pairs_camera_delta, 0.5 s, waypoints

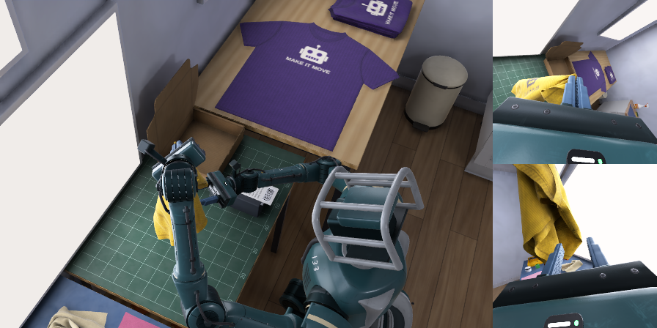R -156 97 1589, -77 20 -60, -53 -72 45, 44. L -156 -38 1220, -12 -38 92, 80 -59 -14, 2. Base. Camera 1579, 6 -61 -79

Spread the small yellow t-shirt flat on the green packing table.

R: position x=-8 y=+3 z=-3 rotation rx=-3.7 ry=+1.3 rz=+1.7 | L: position x=+1 y=+0 z=+0 rotation rx=-0.6 ry=+0.2 rz=-0.1 grip=-2 | base forward=+0 left=-1 turn_left=+0.0
